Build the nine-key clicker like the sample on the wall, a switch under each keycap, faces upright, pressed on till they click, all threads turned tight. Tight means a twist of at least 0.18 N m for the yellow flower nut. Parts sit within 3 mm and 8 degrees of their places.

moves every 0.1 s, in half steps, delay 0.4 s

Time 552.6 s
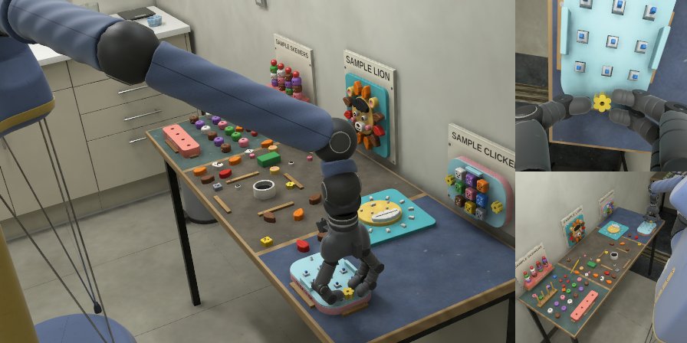C527 R523725541500600500576500564025t500475658i515523660m485523661e427583559

R499494502501408498500
R496496502500408500500
R497496503500406500500
R497496503500406500500
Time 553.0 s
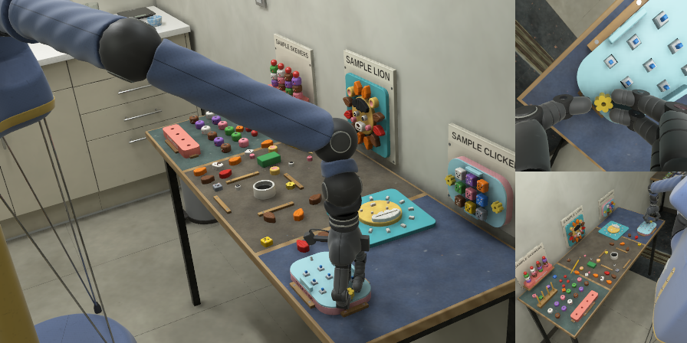C527 R523725541500600500515500599025t500475658i515523660m485523661e427582559

R496496502500406500500
R496496502500406500500
R497496503500406500500e516508518
R497496503501406498500
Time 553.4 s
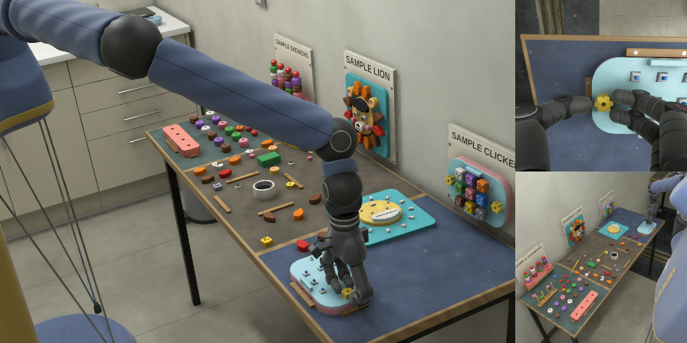C527 R523725541500600500446500584025t500475658i515523660m485523661e428581560

R499494502501406498500
R494496501500406500500
R496496505500406500500
R495496503500412500500
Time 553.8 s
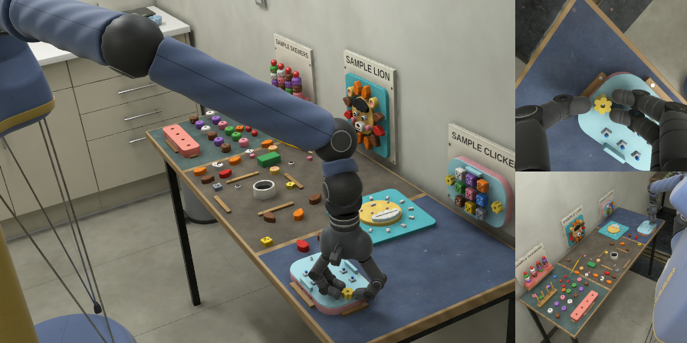C527 R523725541500600500407500536025t500475658i515523660m485523661e429581560

R496496502500442500500
R497496500500480500500
hold
hold
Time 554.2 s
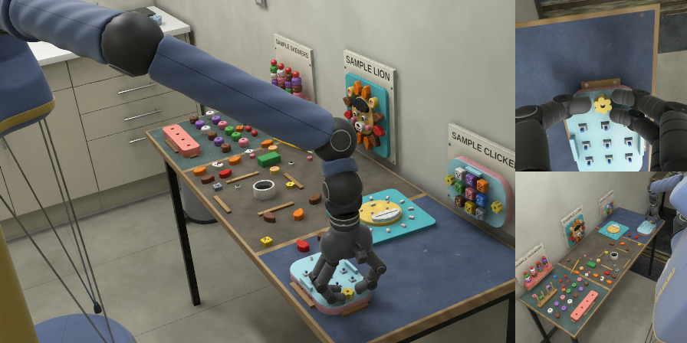C527 R523725542500600500409500459025t500475658i515523660m485523661e429580560

R496494502t500503500i500496499m500496499
Rt500505500i500495499m500494499
Ri500495500
Rt500503500i500495500m500501500
Rt500498500i500495500m500502500
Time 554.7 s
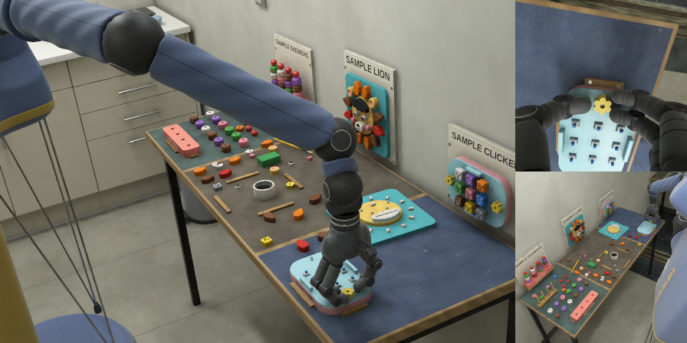C527 R523725542500600500413500450025t500475658i515523660m485523661e429580561

Ri500495500
Ri500495500
Ri500495500
Ri500495500
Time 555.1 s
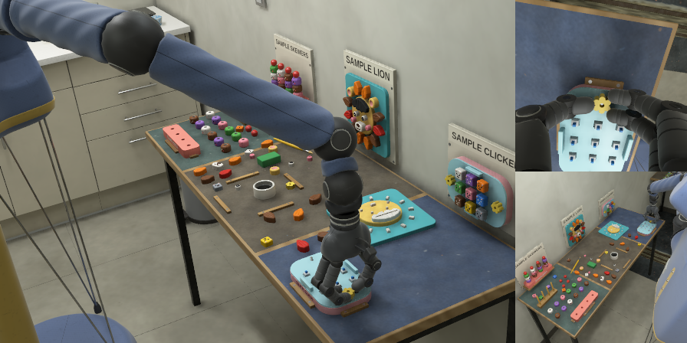C527 R523725542500600500413500451016t500480659i515517660m485520660e429580561

Ri500495500
Rt500502500i500499499m500499500
Rt500506498i500496497m500496498
Rt500510496i500494496m500493497
Rt500507497m500495498
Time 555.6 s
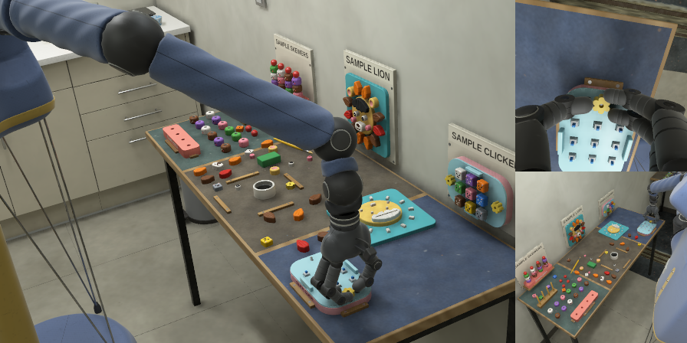C527 R523725541500600500413500451016t500477659i515511661m485521660e429580560

R496496502501504498500m500494498
R497496500501536498500
R496496499500572500500
R497496500498592499500t500506497
R497496500498596499500t500507497i500493497m500493497e513514513
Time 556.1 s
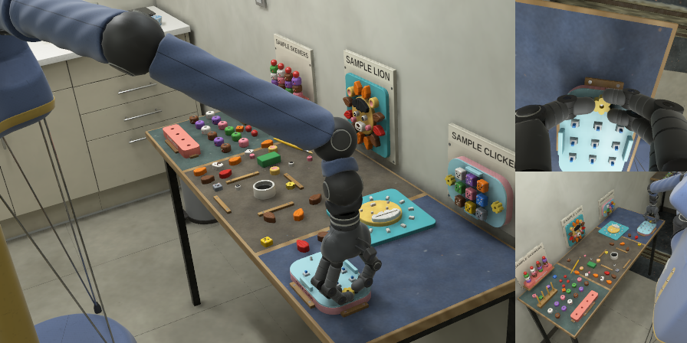C527 R523725542500600500413500451012t500480658i515511660m485520660e429580560

R497496500500594500500t500508496i500493496m500492496
R498496499500606500500i500492496
R498496499500602500500t500509496m500491496
R497496500498596499500t500508496
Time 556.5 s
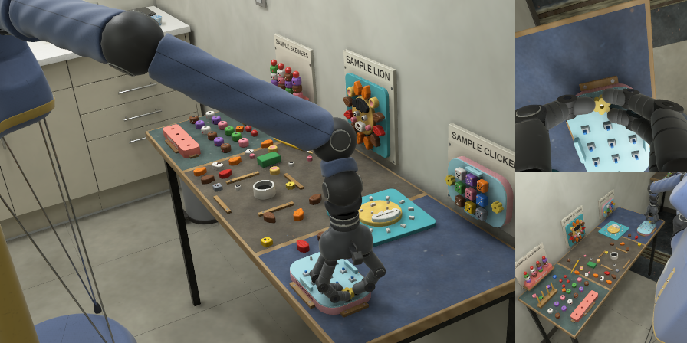C527 R523725541500600500400500495012t500480658i515511660m485520660e429580560

R497496500498596499500
R498498499500594500500e513510516
R498498499500594500500
R498498499498594499500
